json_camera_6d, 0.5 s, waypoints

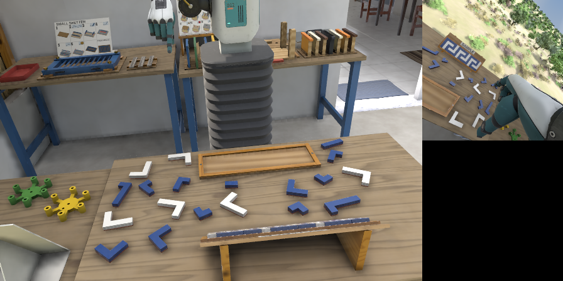R -128 -302 1043, 8 87 48, 4 48 -88, 72, tips 15 -12 123, 15 106 124, 6 44 74, -10 40 67, -21 39 60. Base. Camera 1536, -8 -85 -52
{"arm": {"position": [-0.128, -0.302, 1.043], "rotation": [0.996, -0.093, -0.004, 0.041, 0.476, -0.879], "gripper": 0.072, "thumb": [0.015, -0.012, 0.123], "index": [0.015, 0.106, 0.124], "middle": [0.006, 0.044, 0.074], "ring": [-0.010, 0.040, 0.067], "little": [-0.021, 0.039, 0.060]}, "base": [0.000, 0.000, 0.000]}

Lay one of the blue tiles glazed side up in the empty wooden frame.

{"arm": {"position": [-0.128, -0.302, 1.042], "rotation": [0.996, -0.093, -0.004, 0.041, 0.475, -0.879], "gripper": 0.072, "thumb": [0.015, -0.012, 0.123], "index": [0.016, 0.106, 0.124], "middle": [0.006, 0.044, 0.074], "ring": [-0.010, 0.040, 0.067], "little": [-0.022, 0.039, 0.059]}, "base": [-0.011, 0.072, 0.270]}
